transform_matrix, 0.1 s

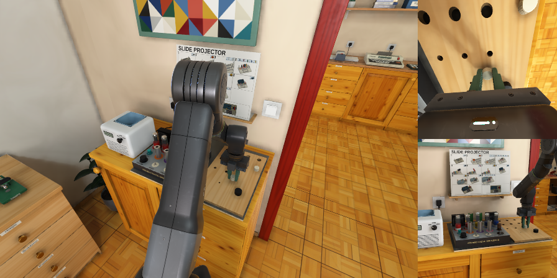R 438 -367 45, 0 0 -100, -76 -65 0, 21. Base. Camera -87 -36 689, 75 -31 -58, -38 -92 0
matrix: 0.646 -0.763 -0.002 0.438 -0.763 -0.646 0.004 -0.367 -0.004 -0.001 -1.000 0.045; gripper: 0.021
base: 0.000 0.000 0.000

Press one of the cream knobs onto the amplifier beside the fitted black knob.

matrix: 0.647 -0.763 -0.002 0.447 -0.763 -0.647 0.004 -0.352 -0.004 -0.001 -1.000 0.075; gripper: 0.000
